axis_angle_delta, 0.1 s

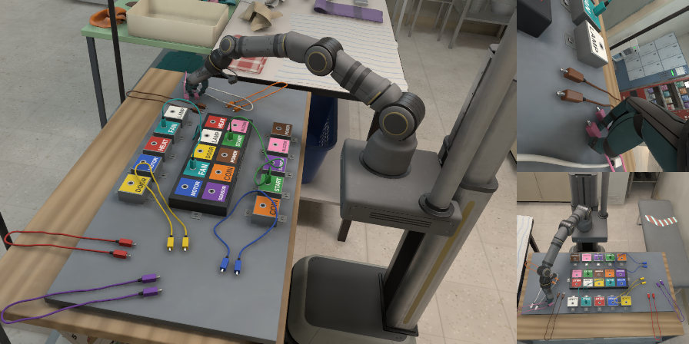R 680 -223 32, 15 -31 -94, 88 47 -1, 6, tips 13 25 104, 13 50 105, 5 37 62. Base. Camera 344 1042 780, 6 -77 -63, -98 -15 9

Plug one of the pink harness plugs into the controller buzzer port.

position: 0.0 0.0 0.0; rotation: -0.17 0.78 0.60 0.2; gripper: 0.1; thumb: 0.0 0.3 0.0; index: 0.1 -0.5 0.0; middle: 0.0 0.0 0.0
base: 0.0 0.0 0.0
